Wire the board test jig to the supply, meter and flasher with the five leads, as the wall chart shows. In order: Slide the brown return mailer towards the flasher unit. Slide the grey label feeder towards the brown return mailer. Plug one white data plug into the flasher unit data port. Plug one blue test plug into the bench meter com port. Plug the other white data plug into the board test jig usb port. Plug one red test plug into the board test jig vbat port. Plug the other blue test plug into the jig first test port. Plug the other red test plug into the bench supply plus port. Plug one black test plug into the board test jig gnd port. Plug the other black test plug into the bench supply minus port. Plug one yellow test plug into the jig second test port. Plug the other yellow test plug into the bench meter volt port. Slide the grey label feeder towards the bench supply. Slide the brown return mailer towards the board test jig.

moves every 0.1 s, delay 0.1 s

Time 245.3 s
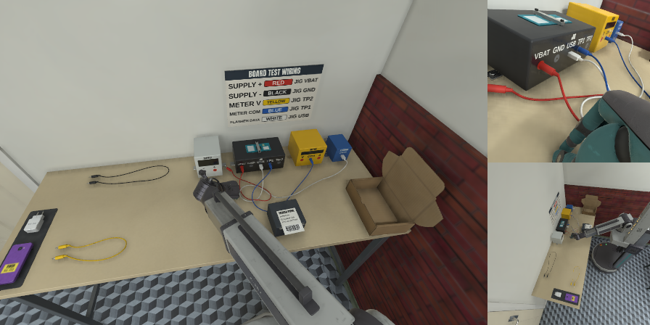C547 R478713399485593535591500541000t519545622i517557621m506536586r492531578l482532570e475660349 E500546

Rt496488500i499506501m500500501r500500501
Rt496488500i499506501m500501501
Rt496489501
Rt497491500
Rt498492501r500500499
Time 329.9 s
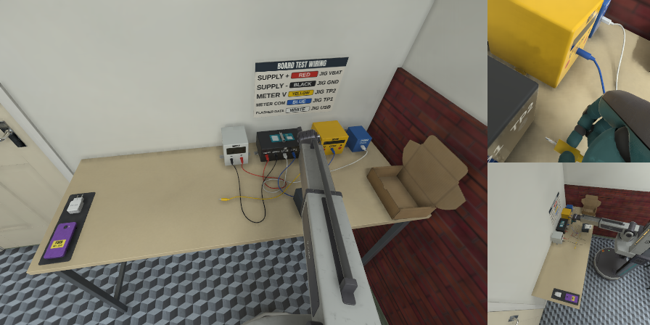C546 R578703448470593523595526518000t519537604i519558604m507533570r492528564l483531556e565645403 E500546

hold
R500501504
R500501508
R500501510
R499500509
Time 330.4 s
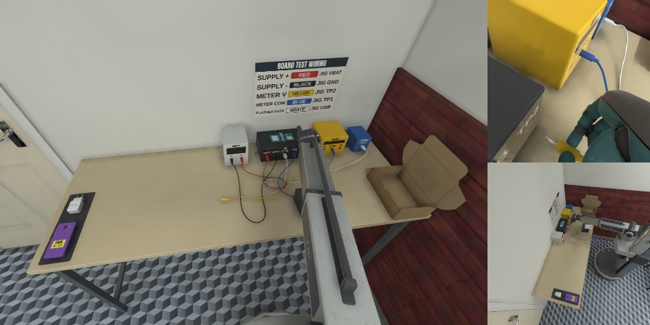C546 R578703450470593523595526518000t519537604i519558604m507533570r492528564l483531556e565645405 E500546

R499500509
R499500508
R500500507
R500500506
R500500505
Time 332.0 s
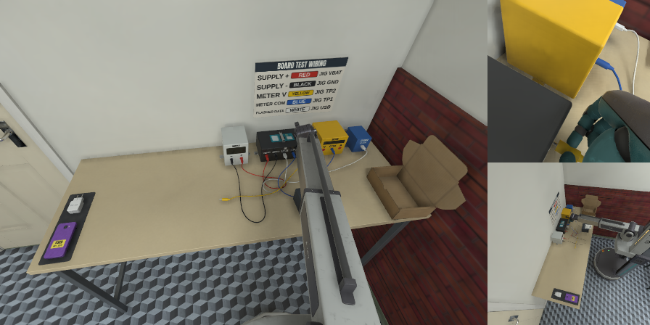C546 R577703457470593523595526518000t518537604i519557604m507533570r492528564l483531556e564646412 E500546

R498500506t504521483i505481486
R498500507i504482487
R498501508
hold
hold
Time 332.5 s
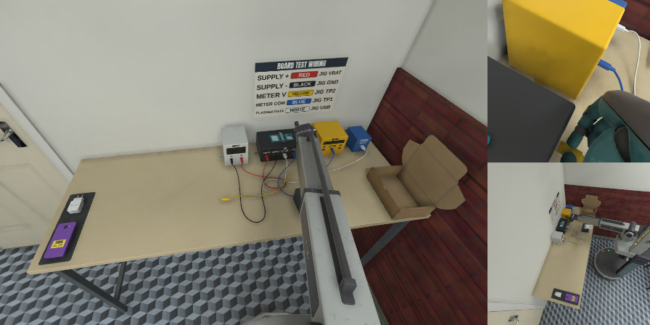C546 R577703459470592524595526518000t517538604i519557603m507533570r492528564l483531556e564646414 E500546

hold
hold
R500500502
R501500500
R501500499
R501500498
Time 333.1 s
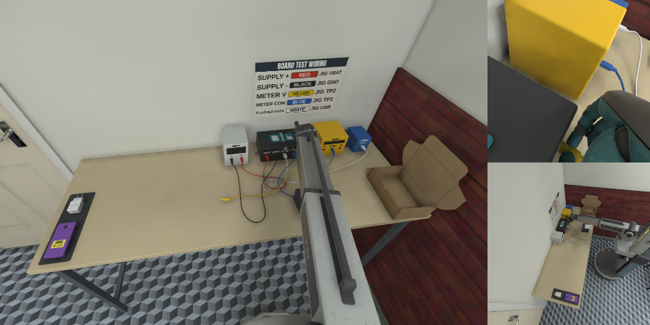C546 R577703458470592524595526518000t518538604i519557603m507533570r492528564l483531556e564646414 E500546

Rt503518485i503485491
Rt502514489i502490495m500500499l501500500
Rt501516487i502488493
Rt502518485i503486491
Rt502521482i504483488l500500501
Rt503522481i504482487
R501500500t502517486i503486491
Rt501507496i501495498r500500499l501500500
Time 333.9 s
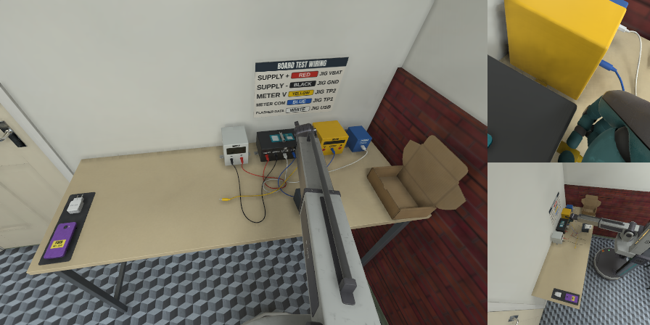C546 R577703458470593523595526518000t519538605i519556603m507532569r492528564l483531556e564646413 E500546

R501500500t500499500i500501500r501500500
Rr500500499
Rt500499500i500501500r499500500
Rt500499499r499500500
Rt500496501i500503501
Rt500495501i500505501m500501505r500500503l500499503
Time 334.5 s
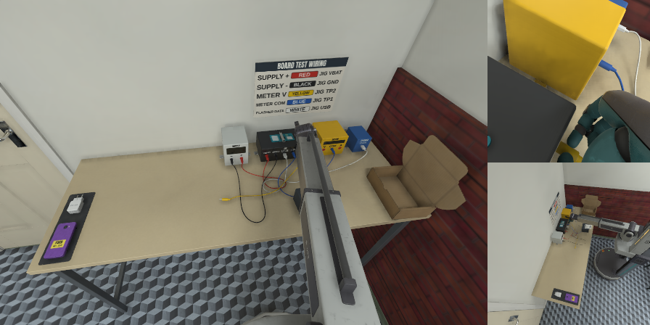C546 R577703458470593523595526518000t519536605i519559604m507532569r492528564l483531556e564646413 E500546

Rt499496499i499505500m500501511r500499505l499500509
Rt499500499i499502500m500501511r499502509l499500507
R500499500t499501499m499503510r499501506l500502509
R500493499i500499500m499503507
R501487498t500498499i500501500m500501503r500501503l500501505
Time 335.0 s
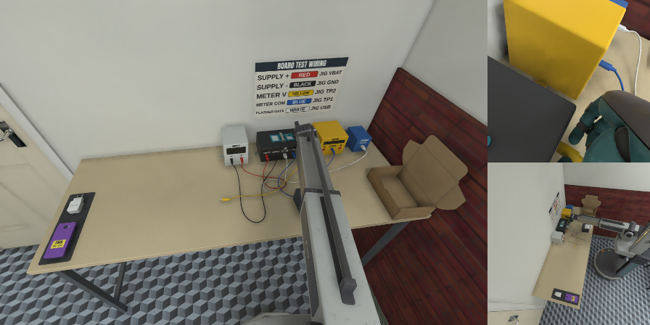C546 R577703458470593523595526518002t518532605i518564605m507534581r492529573l482531564e564645413 E500546

R501485496501500498500t500497500i500502500m500501503r500501503
R501485493502500496500
R501486487503500493500r500501502l500501502
R501488482504500490500l500501502
R501489480505501488500
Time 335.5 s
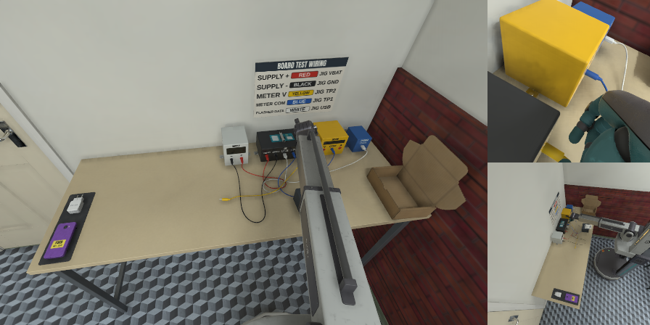C546 R578695454476593526596520518006t518529604i518565605m506536586r492531577l482532569e562640408 E500546

R501490481505501488500
R501492486504500491500
R501495492502500494500
R501498497501500497500
hold
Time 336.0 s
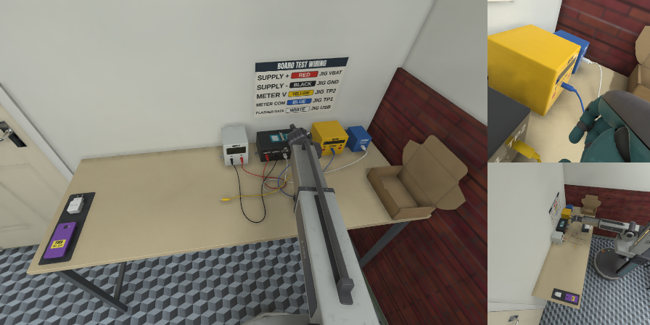C546 R579690446493594533598501519007t518529604i518565605m506536586r492531578l482532570e555640396 E500546

hold
R494501496500498500500
R486502492500494500500
R476504486500490500500
R467505481500486500500
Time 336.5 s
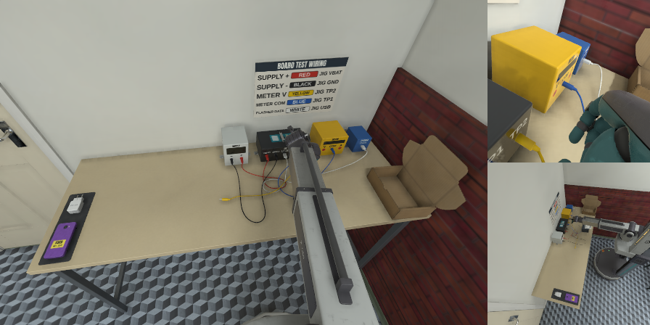C546 R575691444492594533597500523007t518529604i518565605m506536586r492531578l482532570e553641393 E500546

R458506476500482500500
R452506473500480501500
R449505471499479501500
R448504471499478501500
R447504471500477501500
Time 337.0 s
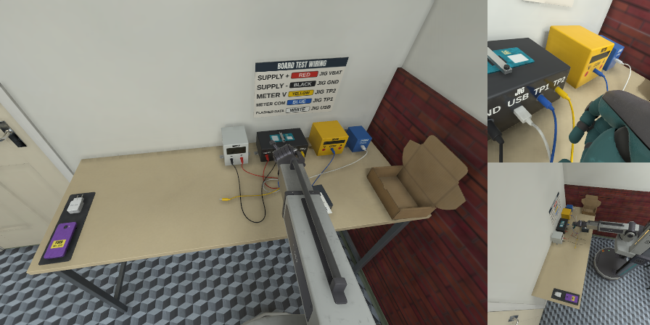C546 R552693431482594529585499553007t518529604i518565605m506536586r492531578l482532570e541642374 E500546

R447504471500477501500
R447504471499477501500
R447504471499477501500
R447506471500478501500
R448508472500478501500
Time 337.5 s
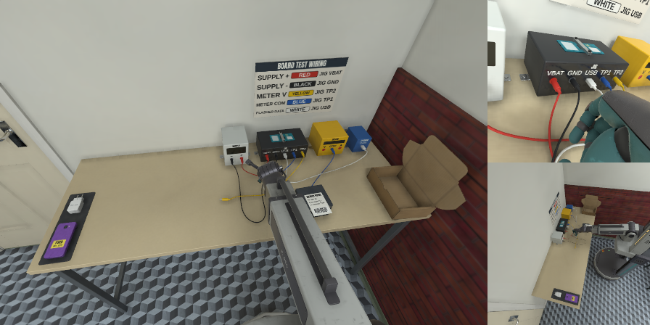C546 R522695414472594519555499583007t518529604i518565605m506536586r492531578l482532570e528644356 E500546

R448510473499478501500
R450512474499478502500
R457512477499481502500
R465510481499485501500
R475508487499489501500
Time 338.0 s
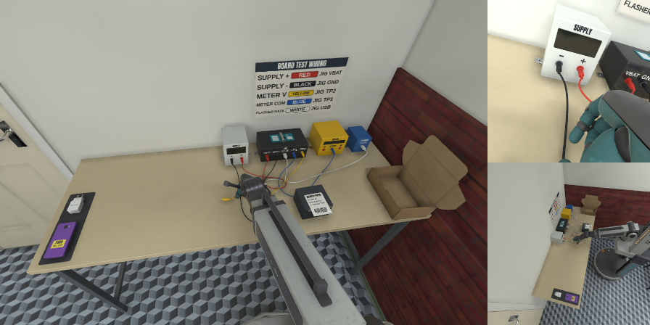C546 R495701399467594507520499598007t518529604i518565605m506536586r492531578l482532570e517648345 E500546

R484505493499493501500
R493503497500496501500
hold
hold
hold
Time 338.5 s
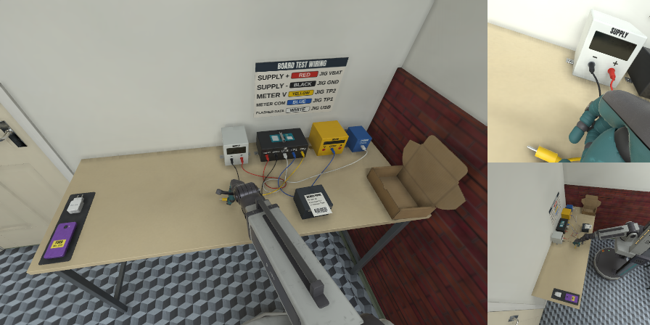C546 R487703394466594503508499600007t518529604i518565605m506536586r492531578l482532570e514650343 E500546

hold
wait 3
R497504503499498500500
R493509504499497500500
R491513505500496500500
R491514504500496500500
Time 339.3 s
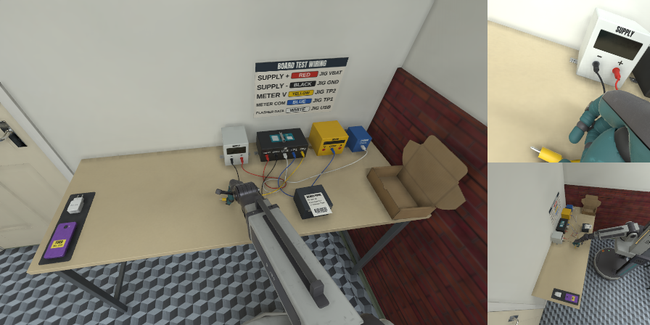C546 R486705395466594502506500600007t518529604i518565605m506536586r492531578l482532570e513651344 E500546

R494513503500497501500
R498512502
R501512501500499500500
R501510501
R501506501
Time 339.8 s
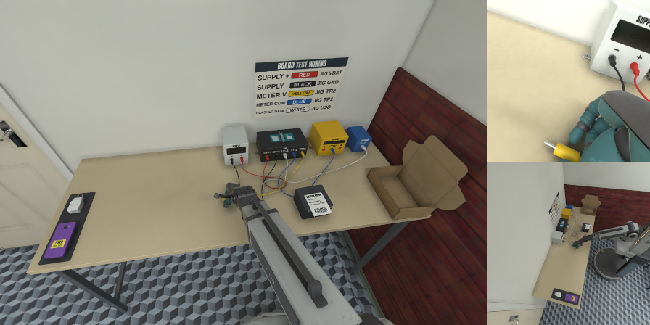C546 R482712396466594500501500600007t518529604i518565605m506536586r492531578l482532570e512657347 E500546

Rt499502500i499499501
Rt499505500i500496500
hold
Ri500497501
Rt499502501i500497500
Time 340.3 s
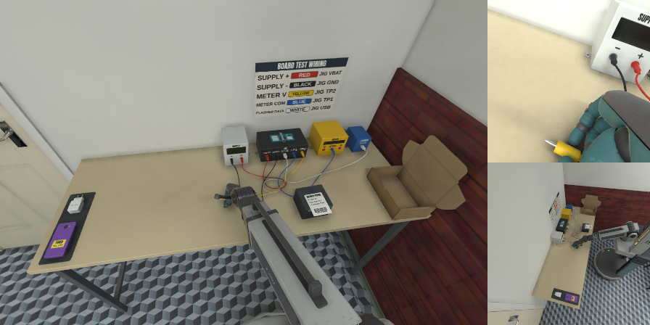C546 R483713396466594500501500600001t519533603i519561603m506536586r492531578l482532570e511658347 E500546

Rt499502501i500497500
Ri500499501
Rt499500500i500499500m500500499r500500499l501500500
Rt499501499i500498499m500498496r500499496l501499496
Rt499501500l502499496
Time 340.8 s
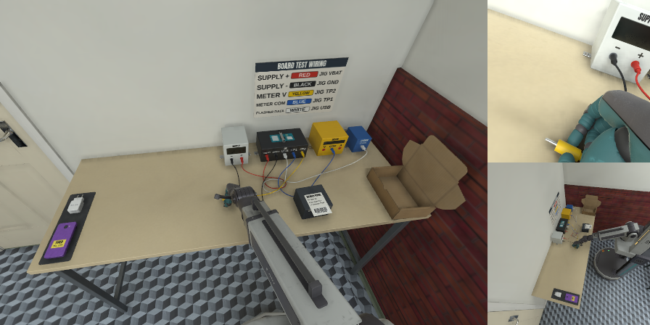C546 R483713396466594500501500600000t519535603i519559603m506536586r492531578l482532570e511658347 E500546

Rt499503500i500497499m500498496r500499496l502499496
Rm500498496r500499496l501499496
Rm500498496r500499496l501499496
Rm500499496r500499496l501500497
Rm500499496r500499496l501500497
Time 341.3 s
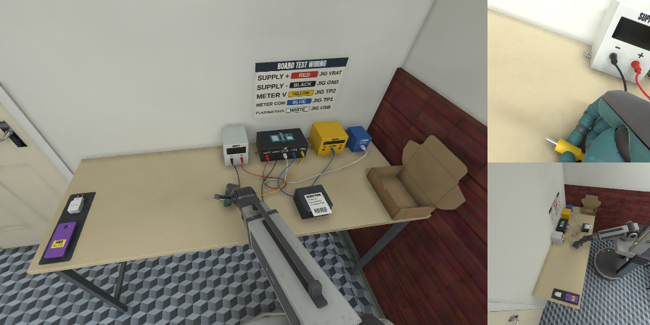C546 R483713396466594500501500600000t519537602i519559603m507533580r492530572l483530563e511658347 E500546

R501502501t499502499i501495498r500499496
R501498501t500507497i502491496m500500497
R501493501t501511494i503487492m500500497r500500497l500501499
R501489501t500510494i502489493m500500497r500500496l500501498
R502488500t500506496i501494496m500500496
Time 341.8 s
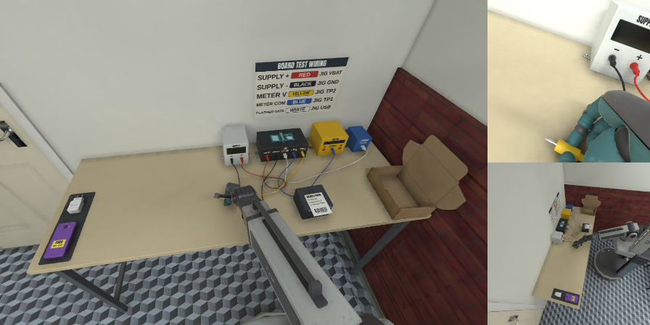C546 R483711396466594500501500600000t519537603i519557603m507532574r492529568l483531559e512657347 E500546

R504489501500501500500t500504497i501496498r500500496l500500498
R507489502500503500500m500500497
R514491505500507500500
R523492508500510500500i501494497
R533491511500515499500
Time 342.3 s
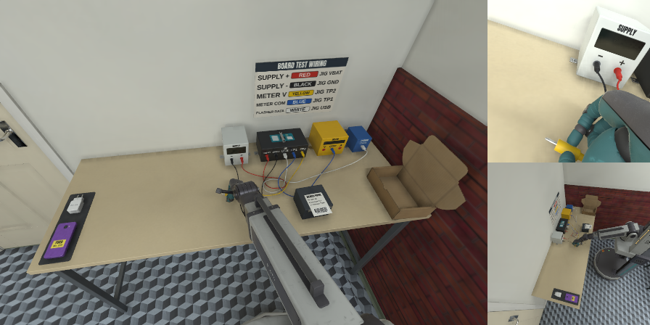C546 R487706398466594503508500600000t518537603i519558603m507532570r492529564l483531556e513652346 E500546

R541490514500519499500t500505496i501493496
R549488516500522498500t500507495i501491495
R554486518500525498500t501508495i502490495
R556486519499526498500t500509494i502489494
R556485519499526498500t501511493i502488493
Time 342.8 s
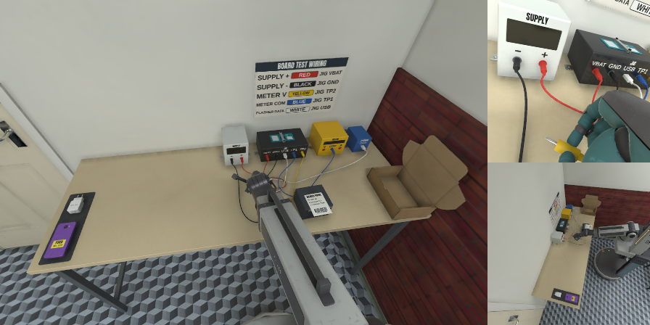C546 R512699406471595514545500589000t519537603i520558603m507532570r492529564l483531556e522647348 E500546

R556485519500526498500t501512492i502488492
R555486519500527498500i502488492
R555486519499527498500
R555486519499525498500
R556491519499522498500
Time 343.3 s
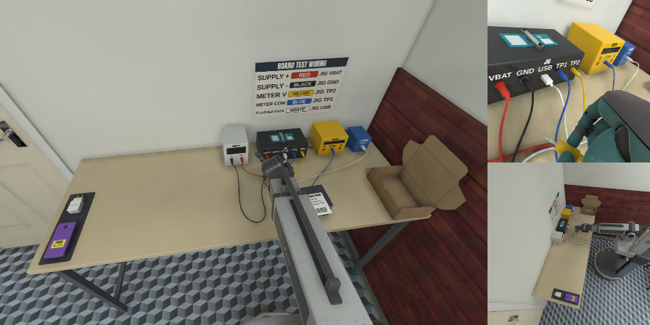C546 R539692415480595524579501562000t519537604i519557603m507532570r492529564l483531556e533640359 E500546

R557496520499518498500
R557501520499514499500
R558504519500511499500
R558506518500510499500
R558507518499509499500
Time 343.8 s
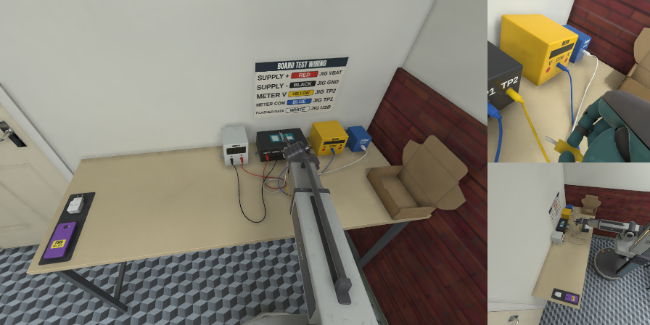C546 R573690426490596527594501533000t519537604i519557603m507532570r492529564l483531556e550639374 E500546

R558507519499509499500
R557506518500510499500
R553505517500509499500
R547505515500507499500
R534504511500506499500
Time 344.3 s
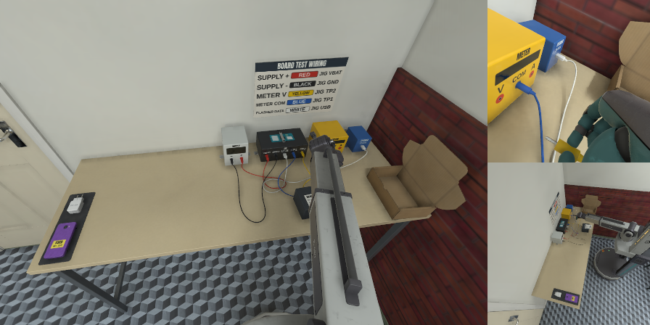C546 R603693436495596527599501517000t519537604i519557603m507532570r492529564l483531556e572641388 E500546

R522503507500504499500t501512491i503489493
R511501504t501510492i502491494
Rt500506495i501495497r500500498
Rt500504496i501496498
Rt499504496
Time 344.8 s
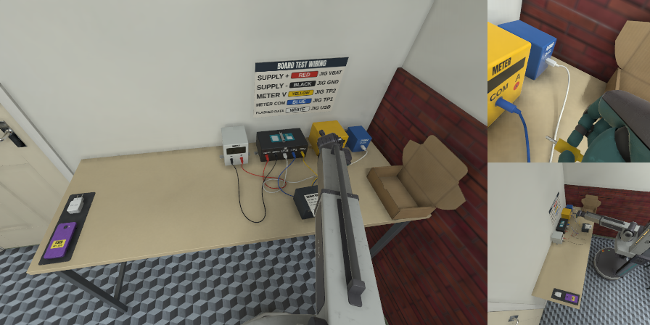C546 R611694438497596527599500513000t519537603i519558603m507532570r492529564l483531556e580643393 E500546

R500501501
hold
hold
R499501500
hold
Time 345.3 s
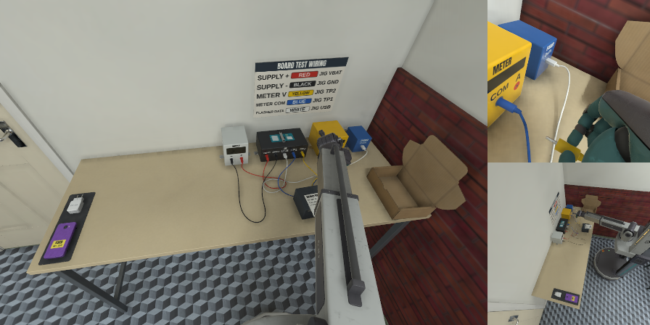C546 R611695438497596528599500513000t519537603i519559604m507532570r492528564l483531556e580643393 E500546

hold
hold
R500505506t500506495i501491495l501500501
R498511512500499500500t500507495
R496516517500498500500t500509495i502489494
R496517520500497500500
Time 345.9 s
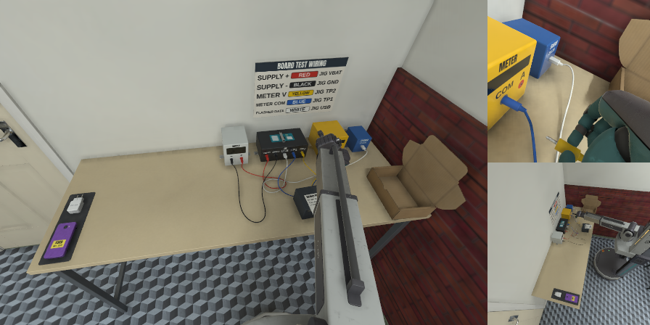C546 R610697441497596527599500513000t519537603i519559604m507532570r493528564l483531556e580645396 E500546

R496514520
R496509518500498501500
R497504516t500510494
R498501513500500500500
R499500508i502491495
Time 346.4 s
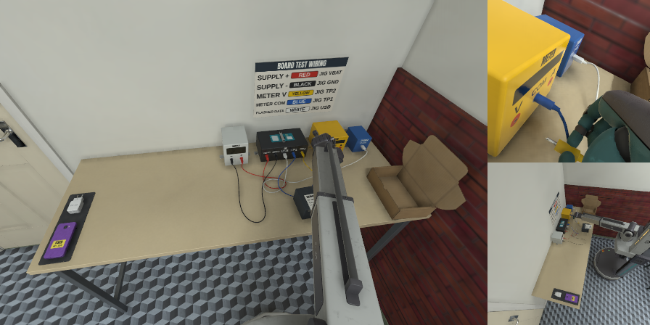C546 R608704450495596527599500517000t519537604i519558604m507532570r493528564l483531556e579651405 E500546

hold
hold
hold
hold
hold
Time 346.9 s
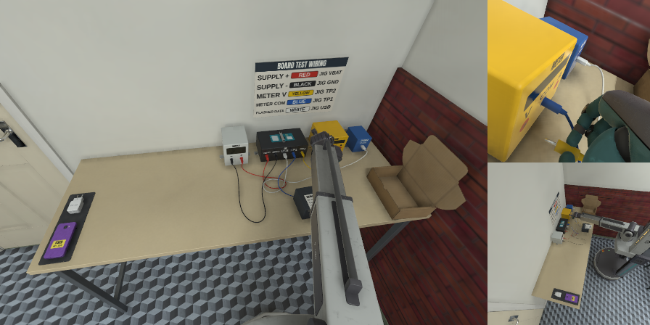C546 R608704452495596527599500516000t518537604i520558604m507532570r493528564l483531556e579651407 E500546

R501499499
hold
hold
hold
R500500504500501500500
R499500508500502500500
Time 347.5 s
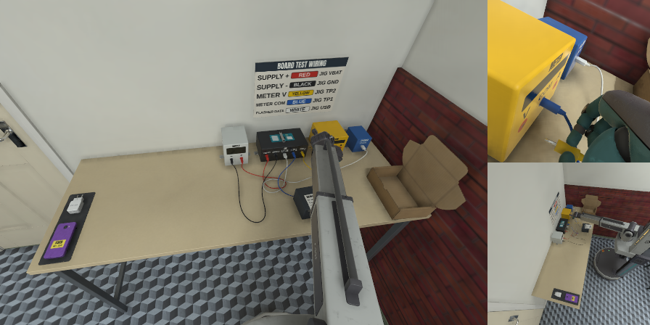C546 R608703452495596527599500516000t518537604i520558604m507532570r493528564l483531556e579651406 E500546

R498500510500503500500
R498500510500503500500
R499500509500502500500t502510493
R499500509
R499500508
